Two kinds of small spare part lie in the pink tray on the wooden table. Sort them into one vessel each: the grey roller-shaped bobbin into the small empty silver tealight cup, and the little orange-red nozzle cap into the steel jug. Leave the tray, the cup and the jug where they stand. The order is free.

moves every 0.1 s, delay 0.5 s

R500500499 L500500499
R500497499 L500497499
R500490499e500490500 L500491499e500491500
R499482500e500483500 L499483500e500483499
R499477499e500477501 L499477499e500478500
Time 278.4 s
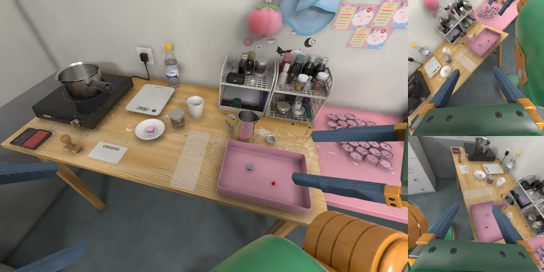C548 R541561294440561551558489581080e588573256 L465549269549567556557524421080e405546219

R500476499e501476501 L500475499e501476502
R500477499e501477501 L500477499e501478501
R500481499e500482500 L500482499e500482499
R500490499e497491497 L500490500e499488497
hold
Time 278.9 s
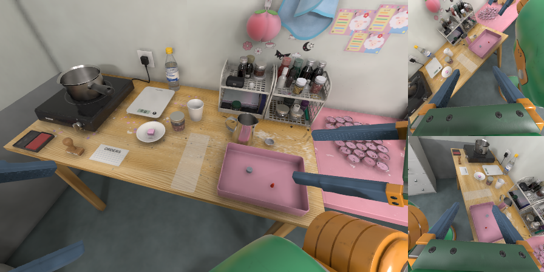C548 R541560294440561551558489581080e589574256 L464548269549567556557524421080e405547219

hold
R499500500
hold
L500500499
R499499499500499500500
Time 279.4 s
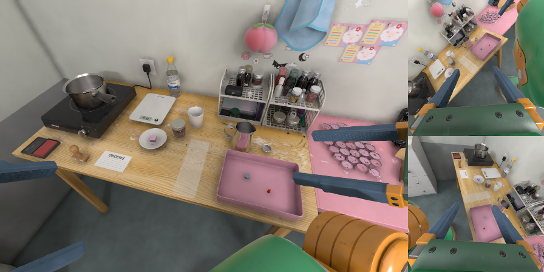C548 R541561294440561551558489581080e588573256 L465548269549567556557524421080e405546219

R495498499501497500500
R489495501501492500500e503495501
R482491502501487501500e504488501
R475488503502483503500e504485504
R469486505503480505500e504483506
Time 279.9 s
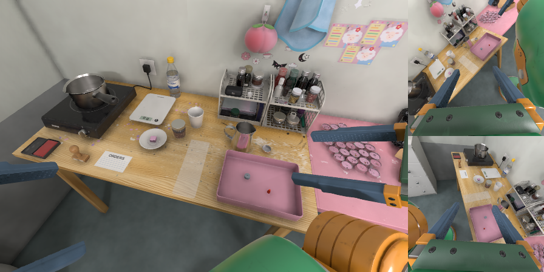C548 R541561294440561551558489581080e588573256 L465549269549567556557524421080e405546219

R464485508503479507500e504480510
R461485512502479510500e503477513
R458487519502481514500e502478514
R458491527502486517500e499480518
R460501538501493517500e497483522
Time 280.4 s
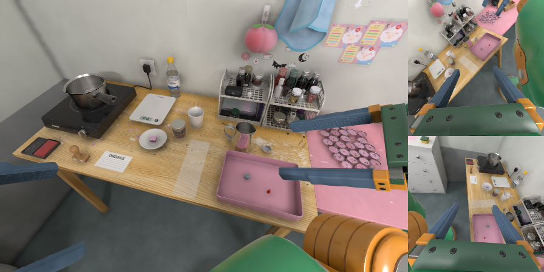C548 R531557295429559538538488592080e590568258 L465549269549567556557524421080e405546219

R464517547500500515500e494485523
R471537555501508511500e493488523
R481560559500516505500e491494524
R492569554495523501500e492501521
R502560546485530503500e493504515
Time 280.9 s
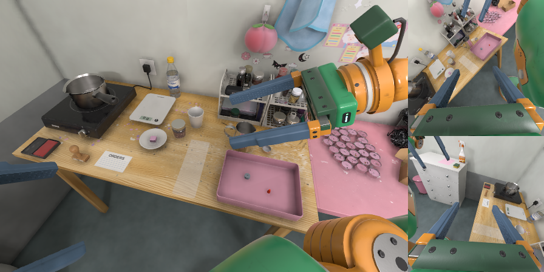C548 R511551305411543512508490599080e591556267 L465548269549567556557525421080e405546219

R512550539477536505500
R524554532474539504500
R535563522474539500500
R543571509476536493500
R548575495479531486500
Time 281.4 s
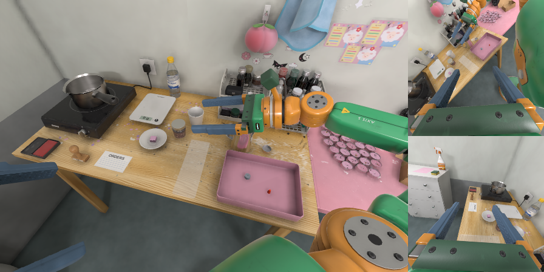C548 R497574333407528525525496597080e587552281 L465548269549567556557524421080e405546219

R550572482483524480500
R548562474485517477500
R544550470487512478500
R538538471489509481500
R531528475491507484500
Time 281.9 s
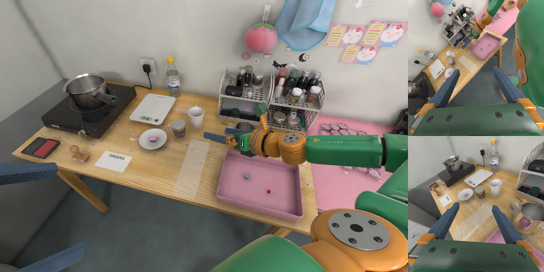C548 R512610349442550565582533547080e584554286 L465549269549567556557524421080e405546219

R522518481494504489500
R512509489496502494500
R504503495
hold
R500500499
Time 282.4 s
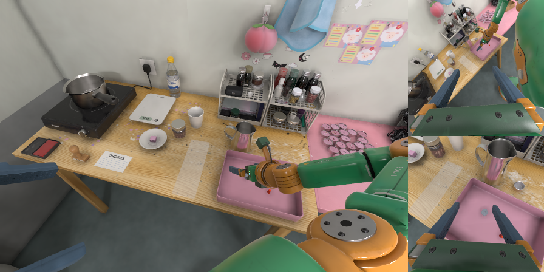C548 R533637338480577561598510520080e582558288 L465549269549567556557524421080e405546219

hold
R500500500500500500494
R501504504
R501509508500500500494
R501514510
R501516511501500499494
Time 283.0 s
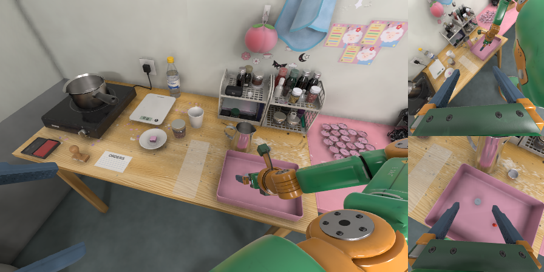C548 R539642332491582556599500515080e582559289 L465549269549567556557524421080e405546219

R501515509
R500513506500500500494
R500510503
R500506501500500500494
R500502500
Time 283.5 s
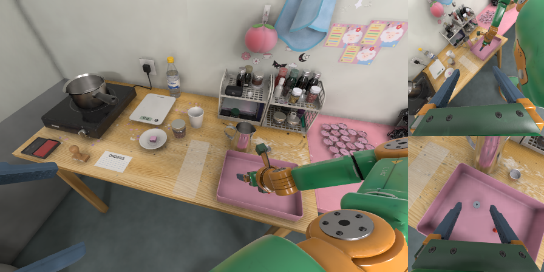C548 R540646336491582556599501515068e580562290 L465549269549567556557524421080e405546219

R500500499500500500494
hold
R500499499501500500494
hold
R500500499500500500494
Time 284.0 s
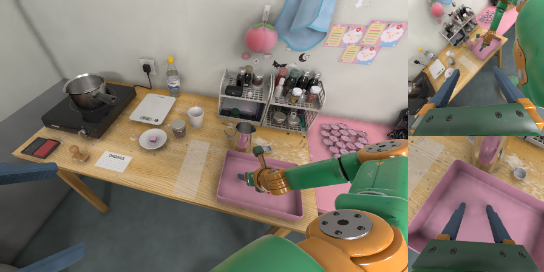C548 R540653340491582556599500515050e578566292 L465549269549567556557524421080e405546219

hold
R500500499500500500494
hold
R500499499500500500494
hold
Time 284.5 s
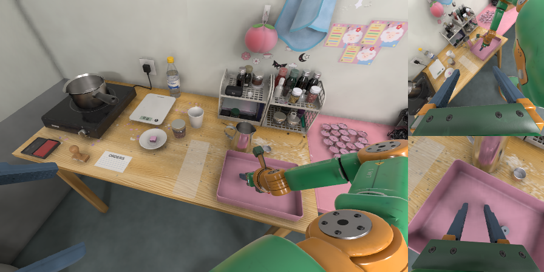C548 R540653340491582557599500515033e577566292 L465549269549567556557524421080e405546219

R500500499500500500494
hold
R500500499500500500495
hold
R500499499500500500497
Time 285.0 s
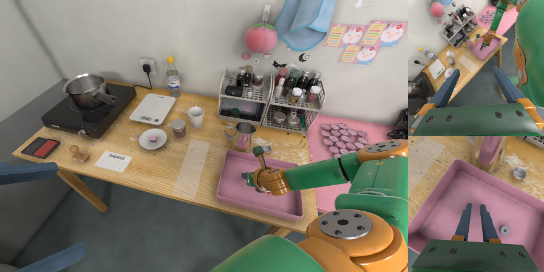C548 R540653339491582556599500515020e577566292 L465549269549567556557524421080e405546219

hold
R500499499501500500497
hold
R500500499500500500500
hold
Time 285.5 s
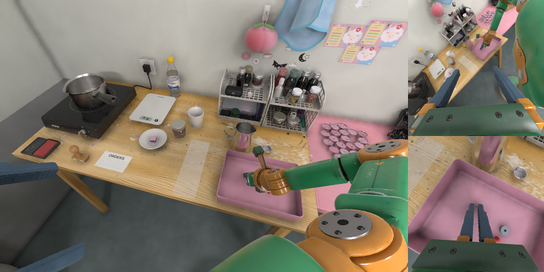C548 R540653339491582556599500515002e577566292 L465549269549567556557524421080e405546219

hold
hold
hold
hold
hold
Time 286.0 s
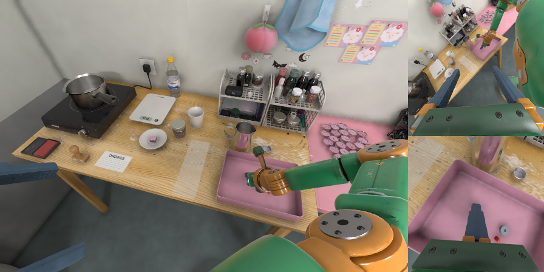C548 R540653340491582557599500515000e578566292 L465549269549567556557524421080e405546219

R502493497
R505486494500501500518
R514481488500506500500
R522481483500510500535
R526486481500513500500
R528491480500515500515
R525495481500513500500
R521497484500510499500
R516499489500506499500
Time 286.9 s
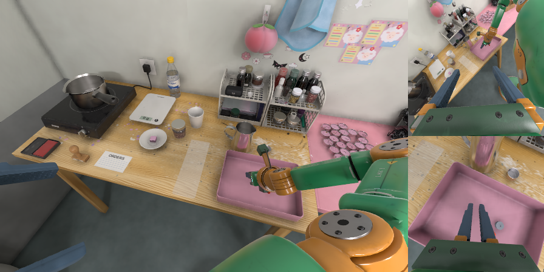C548 R542649338492582557599500513014e581562290 L465549269549567556557524421080e405546219

R511500492499503500500
R506499495
hold
hold
hold
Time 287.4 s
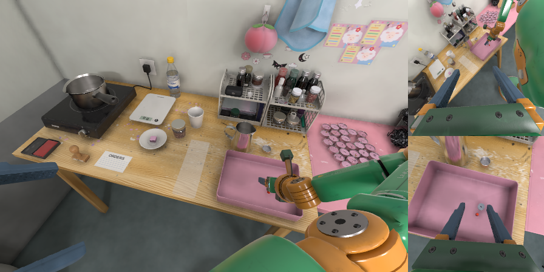C548 R555643328505582557600501491053e584555285 L465549269549567556557524421080e405546219

R500507504501500500494
R501515508
R501519508500500500494
R501519507
R501514505500500500494
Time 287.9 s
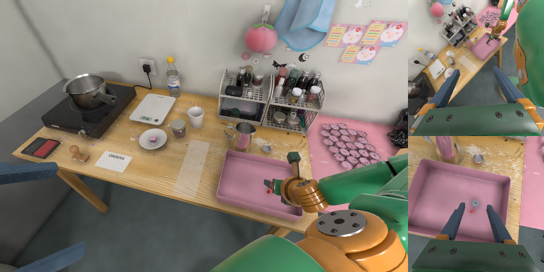C548 R559642326508583556599500486053e585553284 L465549269549567556557524421080e405546219

R500509502
R500504500500500500497
hold
hold
R500500500500500500494
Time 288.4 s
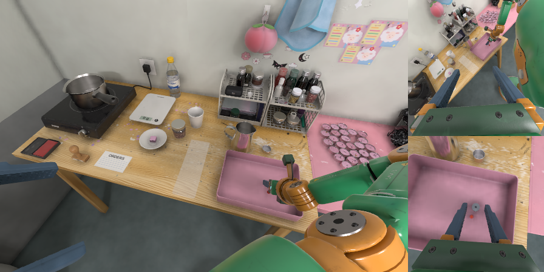C548 R560651330508582556599500486036e583559287 L465549269549567556557524421080e405546219

hold
R500499499501500500494
hold
R500500499500500499494
R500500499
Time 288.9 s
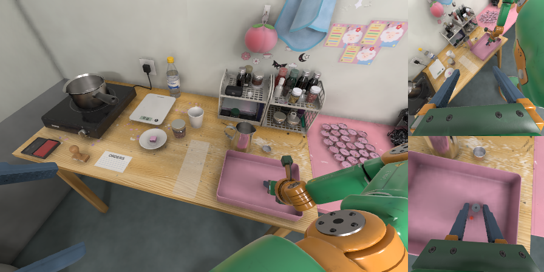C548 R560653330507583556599500486027e582561288 L465549269549567556557524421080e405546219

R500499499500500500494
hold
R500500499
hold
hold
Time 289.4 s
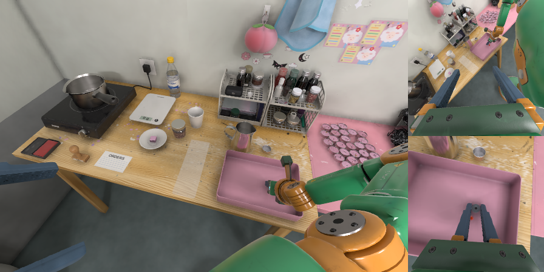C548 R560653331508582556599500486020e582561288 L465549269549567556557524421080e405546219

R500494499
R500487499
R499478499
R499472500
R500470503e509482487
R501472509
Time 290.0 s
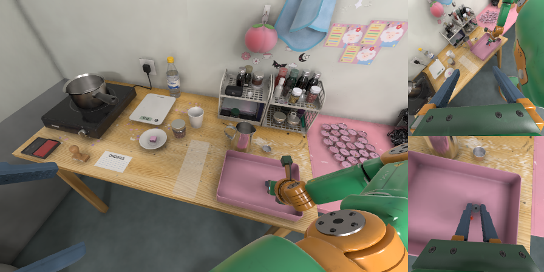C548 R560653330508582556599500486020e582561288 L465549269549567556557524421080e405546219

R503481522500500500500
R505490535
R504497542500501500500
R504501542
R504503535
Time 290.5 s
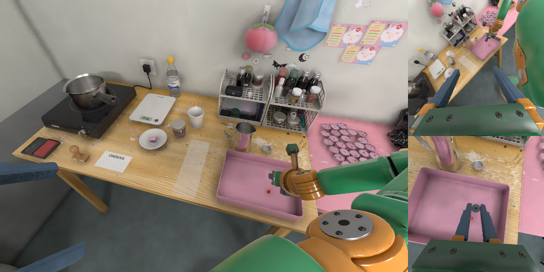C548 R560639332508582556599500486020e585553284 L465549269549567556557524421080e405546219

R503503528
R502502519
R501501512
R501500505501501500500
R500500501
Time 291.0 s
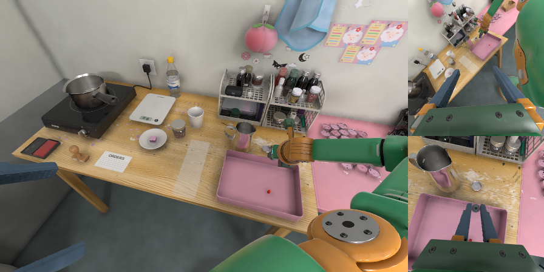C548 R562636349508583555599500485020e584554286 L465549269549567556557524421080e405546219

hold
hold
R501501505
R502503512
R502508519
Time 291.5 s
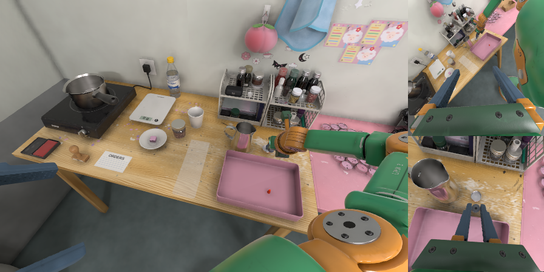C548 R563637359509582556599500484020e581559290 L465548269549567556557524421080e405546219

R503514523
R503517520
R502518514
R501518507
R500515503
R500511500
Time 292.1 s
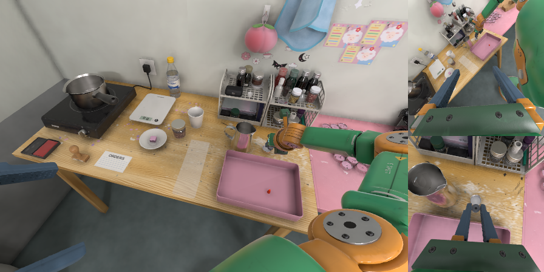C548 R564639365509583556599500484020e578562293 L465548269549567556557524421080e405546219

R500507499
hold
R499500499500499500510
R499500499500499500507
hold
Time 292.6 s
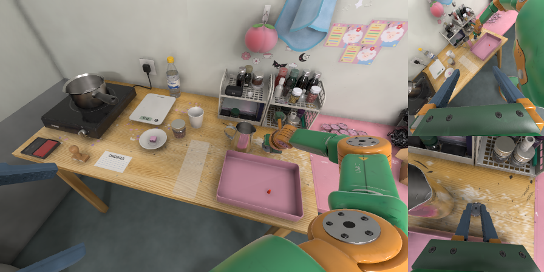C548 R565649372509582556599500484020e570570298 L465548268549567556557524421080e405546218

hold
hold
hold
hold
R500492496
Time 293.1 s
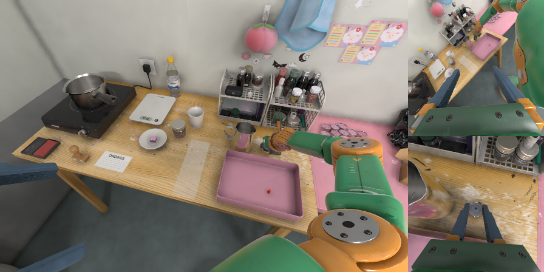C548 R565651372508582556599500485030e569572298 L465549269549567556557524421080e405546219

R499484492
R497477480
R495475466
R493481455
R491490450500499500503
R491497447499499500500
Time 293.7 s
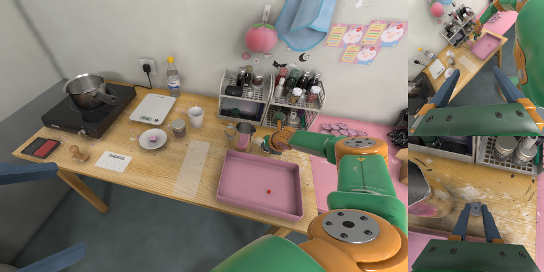C548 R565650372508582556599500485027e570570298 L465549269549567556557524421080e405546219

R491502446499499500500
R491505449499499500500
R492507451
R493507458498499500500
R494506466499499501503
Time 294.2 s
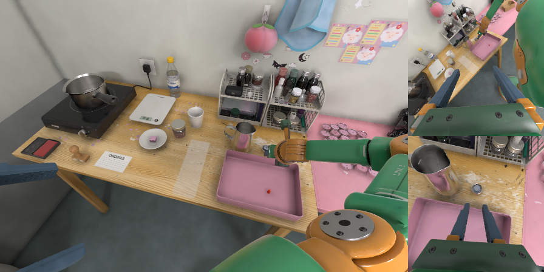C548 R561640351508582557599500486030e582558289 L465548269549567556557524421080e405546219

R496505475
R498503484499500500500
R499501492
hold
hold
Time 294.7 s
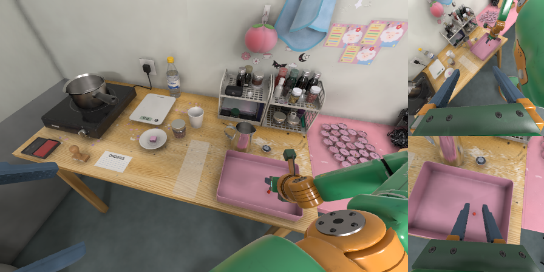C548 R557642326507583556599500488030e585554285 L465549269549567556557524421080e405546219

hold
R500500499
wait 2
R500507503500500500496
R501515507
R501519508500500500496
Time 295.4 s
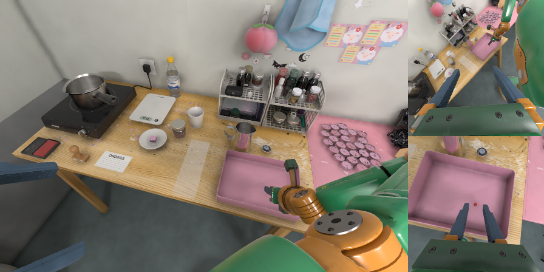C548 R556643320507583555599500488033e584554285 L465549269549567556557524421080e405546219

R501519507500500500496
R500514504
R500509501
R500504500
R500501499
hold
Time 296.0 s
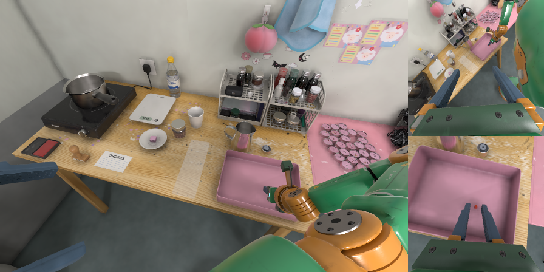C548 R557650324507583555599500488025e583559287 L465549269549567556557524421080e405546219

R500500499500500500494
hold
R500499499500500500494
R500499499
R500500499500500500495
hold
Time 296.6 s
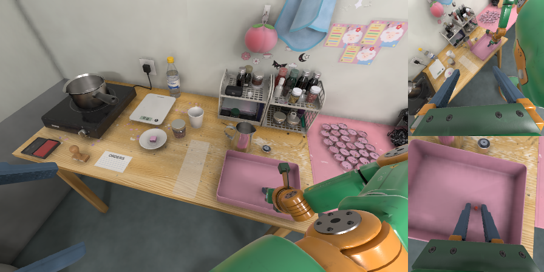C548 R557654325507583555599500488025e582563288 L465549269549567556557524421080e405546219

R500500499500500500497
hold
hold
hold
R498493503
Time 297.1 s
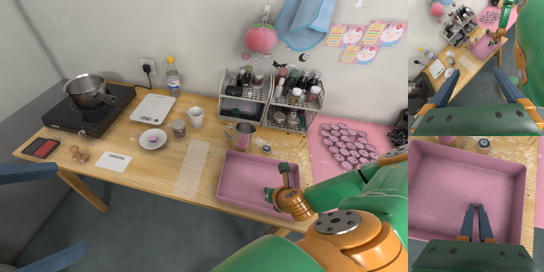C548 R557654325507583555599500488010e582562288 L465549269549567556557524421080e405546219

R497485508
R493477517500499500500
R490472525499499500500
R488470532498498500500
R485470536496497500500
R484472538496496500500
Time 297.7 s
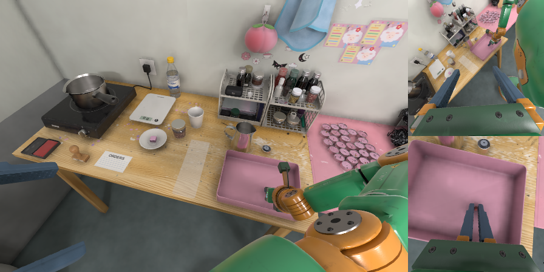C548 R556653325507583555599500488009e582562288 L465549269549567556557524421080e405546219

R485474538496496500500
R485475537496496500500
R485477535496496500500
R487480531497497500500e482505519
R489485525
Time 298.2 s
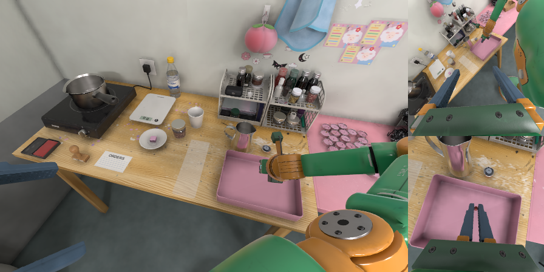C548 R551638341505585552600500490009e582557288 L465549269549567556557524421080e405546219

R493490518
R496495510501500500500
hold
R500499500
hold
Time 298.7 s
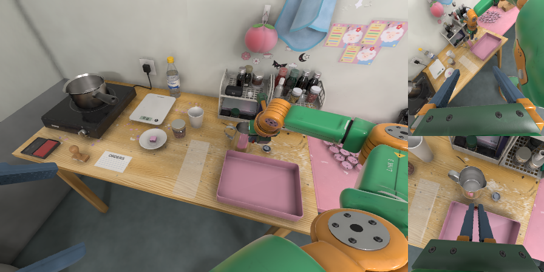C548 R542624360502590544600500497009e575561296 L465549269549567556557524421080e405546219

R500500499
R500500500
R499500507
R498502515
R498509521500499500500
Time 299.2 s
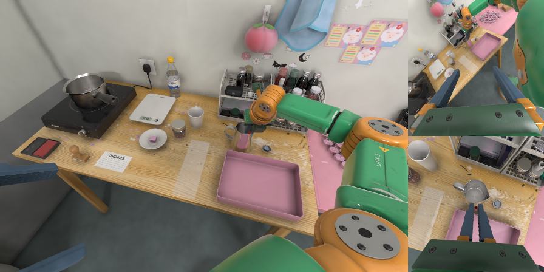C548 R540621366501590545600500497009e571561300 L465549268549567556557524421080e405546219

R497516524
R498522521
R499526516
R499527511
R499525507
R500520504
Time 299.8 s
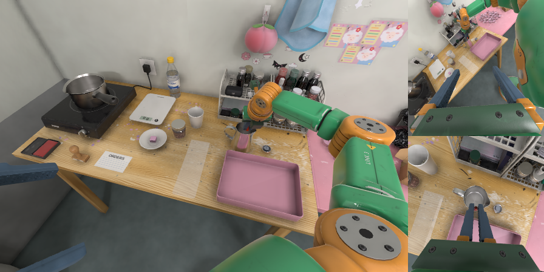C548 R540624372501590544600500498009e566563303 L465549269549567556557524421080e405546219

R500516503501499500500
R500512502
R500508500501500500500
hold
hold
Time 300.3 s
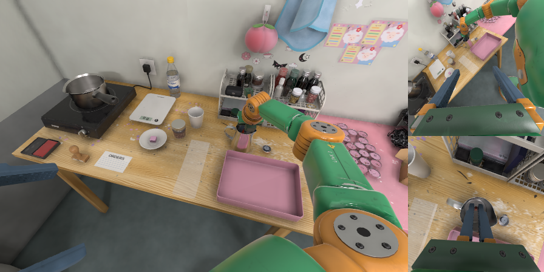C548 R539638381501590544600500498009e553570307 L465549268549567556557524421080e405546218

hold
hold
hold
hold
hold
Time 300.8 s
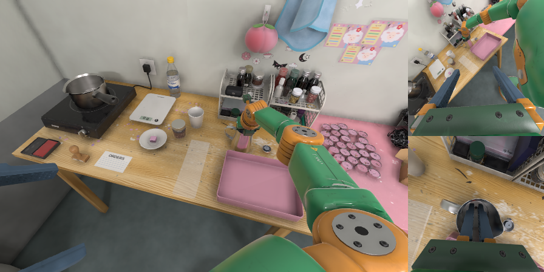C548 R539644382501589545600500498009e547573307 L465549268549567556557524421080e405546218

R499499498500500500505
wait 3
R500496498
R500490496
R501483493
R501475490
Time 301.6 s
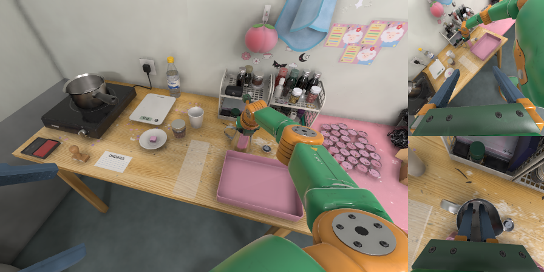C548 R539644382501589545600500498014e547573307 L465549268549567556557524421080e405546218

R500468488
R500463486
R500460485502500500540
R500461483506500500540
R500464483508500500540
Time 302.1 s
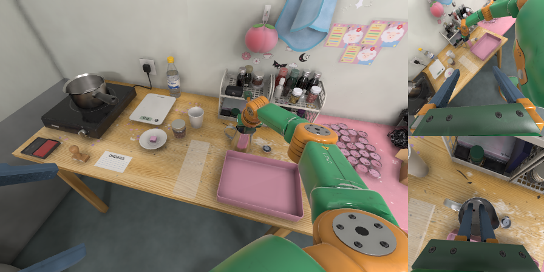C548 R539638381501589545600500498014e552571307 L465549268549567556557524421080e405546218

R499469484508501500537
R499476487506501500500
R500485490503500500500
R500492494
R499496497
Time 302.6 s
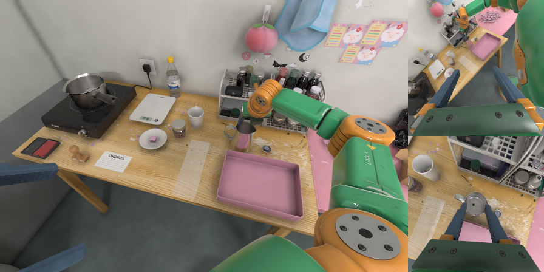C548 R539617373501586551600500498054e567563302 L465549268549567556557524421080e405546218

hold
hold
hold
hold
hold
